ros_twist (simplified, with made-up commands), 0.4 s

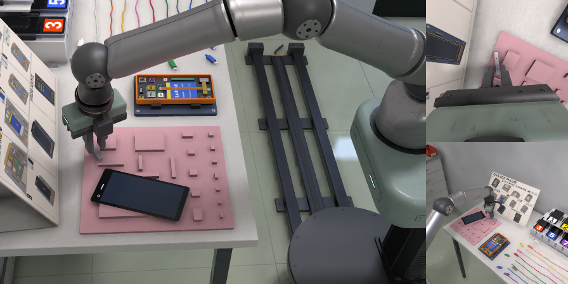R 724 64 32, 5 -11 -99, -89 -46 0, 15. Camera 645 898 918, -13 -68 -72, -99 10 8

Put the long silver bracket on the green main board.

twist: {linear: {x: 0.000, y: 0.000, z: -0.009}, angular: {x: 0.00, y: 0.00, z: 0.00}}
gripper: {position: 0.015}
